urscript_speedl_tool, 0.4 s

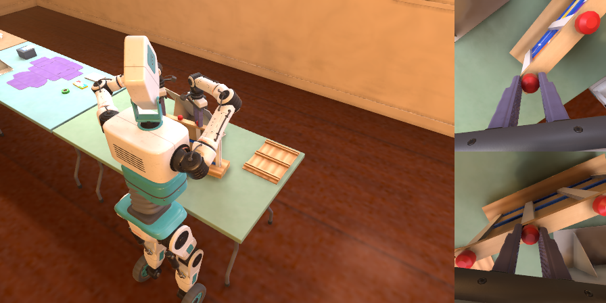R -148 1025 1382, 0 100 0, -55 0 84, 27. L -357 1023 1483, 0 100 0, 40 0 -91, 28. Base. Camera 1334, 0 66 75, 100 -1 0

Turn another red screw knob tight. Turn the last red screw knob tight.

speedl(in_tool([0.001, 0.001, 0.000, 0.00, 0.00, 0.22]), a=5) # right
rq_move(255) # right
speedl(in_tool([0.001, -0.001, 0.000, 0.00, 0.00, 0.06]), a=5) # left
rq_move(255) # left
set_base([0.000, 0.000, 0.000])
